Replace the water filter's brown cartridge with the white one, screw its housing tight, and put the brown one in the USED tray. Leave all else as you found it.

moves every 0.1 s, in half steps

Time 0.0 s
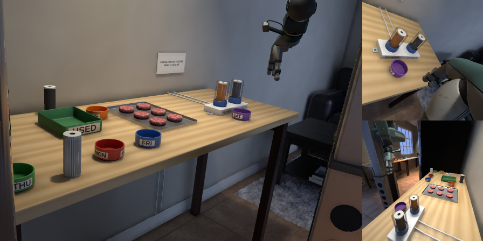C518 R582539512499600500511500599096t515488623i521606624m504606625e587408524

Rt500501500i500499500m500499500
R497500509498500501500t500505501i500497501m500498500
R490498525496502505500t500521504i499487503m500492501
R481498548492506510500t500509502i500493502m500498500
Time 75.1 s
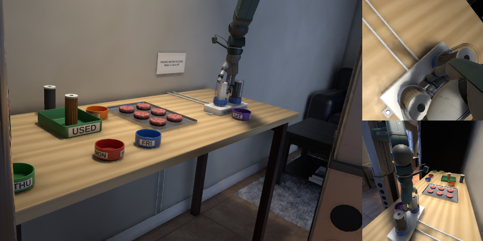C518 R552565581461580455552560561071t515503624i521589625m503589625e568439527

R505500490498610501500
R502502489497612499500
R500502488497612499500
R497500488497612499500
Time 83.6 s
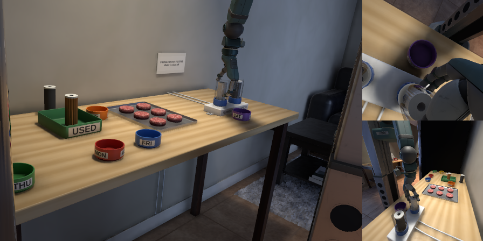C518 R552566580471580552539559430070t517505624i521590626m503589625e562431526

R498502501
hold
R498502501503500501500
Rt500520499
hold
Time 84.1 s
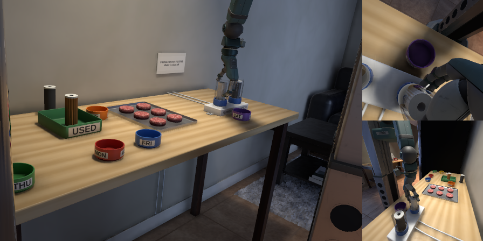C518 R552566580472581552538559429070t516505624i521590626m503589625e562432526

Rt500515500i499489500m501494500
R501502502503498501500t500505500i500496500m500498500
R501502502503494501500t500499500i500501500m500501500
R501502502503484501500t500497500i500503500m500504500
R502502503503468501500t500496500i500505500m500506500
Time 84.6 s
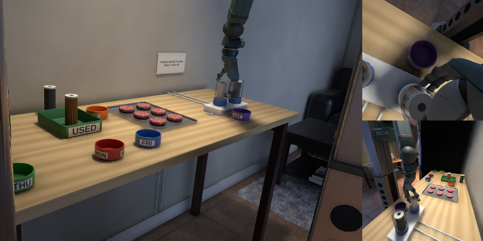C518 R552566581468580550543560432076t516501624i521593625m503592625e562432526

R503500505503446501500t500494500i500507500m501508500
R503500505501424502500t499495500i500505500m501505500
R504498507500404500500t499498500i500501500m501502500
R504500509500390500500i500498500
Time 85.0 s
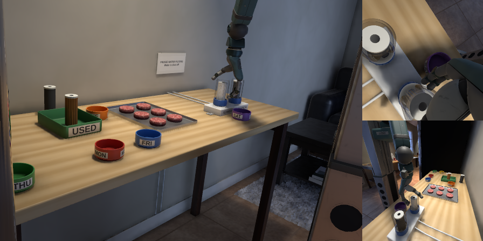C518 R552566581445580523574560469086t515496624i521598625m504597625e565432527

R504500509500384500500
R501500509500384500500
R498500511500384500500
R495500510500382500500
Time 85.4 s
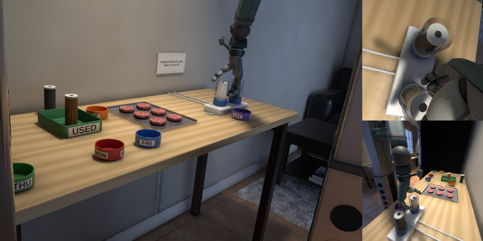C518 R552566581446580473572560535085t515497624i521597625m504597625e568437527

R494500509501384502500
R493500507501384502500
R491500504501384502500
R489500502500384500500
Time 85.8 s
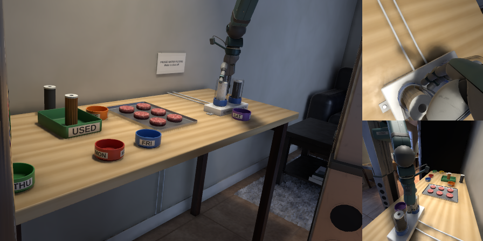C518 R552566581485580442520560577085t515497624i521597625m504597625e567444527

R488500500500384500500
R489500498500382500500
R491500497500384500500
R490500495500384500500
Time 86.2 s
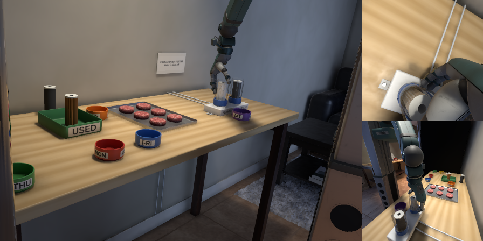C518 R551566581534580450455560566085t515497624i521597625m504597625e563449525

R492500491500384500500
R493500490500384500500
R496498491500384500500
R501498490500384500500
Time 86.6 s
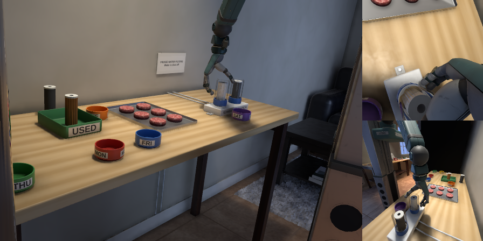C518 R551566581560580493421560509085t515497624i521597625m504597625e559445525

R502500489500384500500
R502500489500384500500
R503500491500384500500
R506500491500386500500
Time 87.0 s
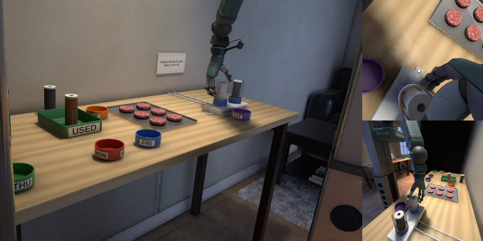C518 R551566581544580541441560446085t515497624i521597625m504597625e557438525

R508500495500400500500
R508498497500418500500
R505500497499440498500
R503500498499460498500
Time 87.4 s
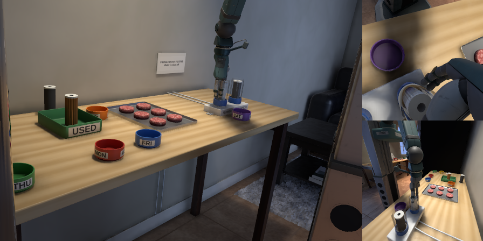C518 R552566580517580558478560423085t515497624i521597625m504597625e558434525

R501500502500480500500
hold
R500500500
R501500497500500500500
hold
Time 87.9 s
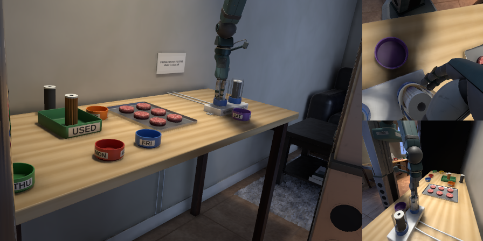C518 R552566581513580559482560422085t515497624i521597625m504597625e558433525

R500500500
Rt500505500i500495500m500495500
hold
Rt500505500i500495500m500495500
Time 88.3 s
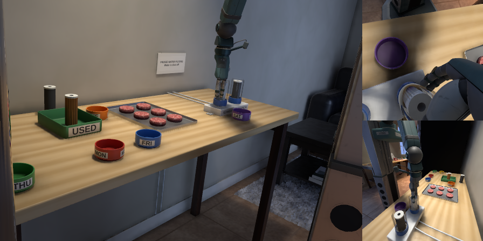C518 R552566581513580559482560422077t515501624i521593625m504593625e558433525

R500500500500502500500t500502500i501500500m500495500
Rt500499500m500495500
R500498500500502500500i500501500m500499500
R500498500500506500500t500509501i500494501m500499500
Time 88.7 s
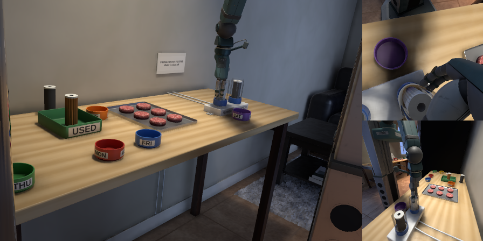C518 R552566580514580559481560422077t515500624i521593625m504591625e558433525

R498500501500520500500t501517501i499489501m500496500
R497500502500540500500
R493502504500566500500m500495499
R492502505500586500500t501515500i499490500m500494499
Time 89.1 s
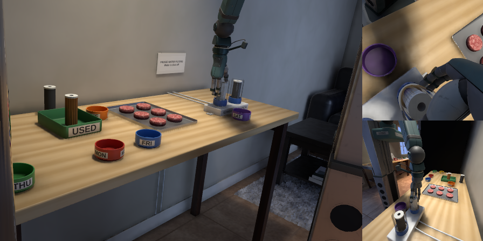C518 R552566581534580549455560434072t515504625i521591626m504590625e557435525

R493502507500600500500t501516499i499489500
R494502509502610499500t501517499i499488500
R495502510503614501500t501518499m501494500
R497502509503614501500t501519500i499488500
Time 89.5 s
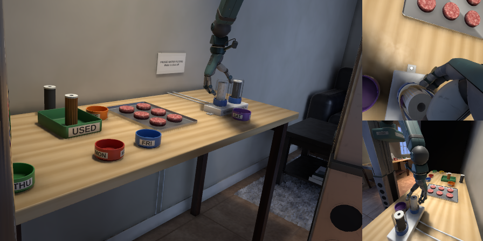C518 R552566581559580510421560487071t515504624i521591626m504590625e558442525

R499502510502614499500
R502502511500614500500
R504502509500614500500
R505502508500614500500
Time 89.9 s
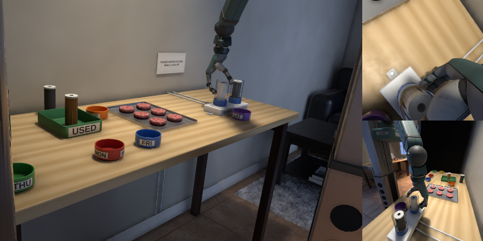C518 R552566581547580463438560550071t514504625i521590626m504590625e561448525

R507502507500614500500
R508502505500614500500
R509502503497614499500
R510502501497614499500
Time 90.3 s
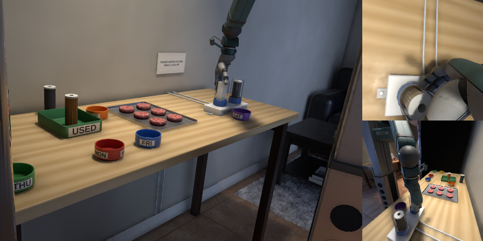C518 R552566581503580440495560580071t514503625i521590626m504589625e565447526

R509502499498614501500t503520499
R509502496498614501500
R508502495497614499500
R506502494497616499500
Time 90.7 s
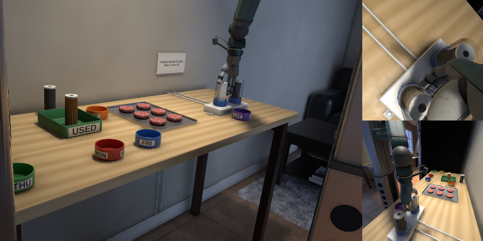C518 R552566581458580458556560557071t513504624i521590626m504590625e568441527

R503502491497614499500
R502502489497614499500t505519500m501493500
R501502490497614499500
R498502489497614499500
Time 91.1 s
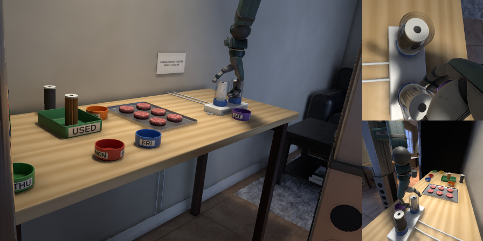C518 R552566581440580503580560496071t515505624i521591625m504590625e568435527

R496502491500614500500
R495502492500612500500
R493502493500600500500
R492502495500582500500
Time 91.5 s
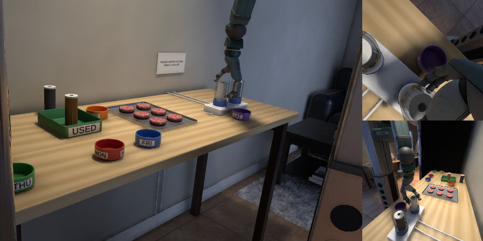C518 R552567580459580544555560442071t516505625i521591625m504590625e564432527

R493502497500560500500
R497502499502540499500t500518499i499487500
R497502499503520501500
hold
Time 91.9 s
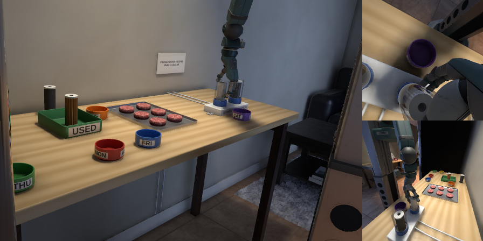C518 R552567580471580552538560429071t516505624i521591625m504590625e562432526

hold
Rt501514500i499491501m500495500
R500502500503496501500t500505500i500497500m500498500
R501502502503484501500t500499500i500501500m500501500
R502502503503468501500t500497500i500503500m500503500
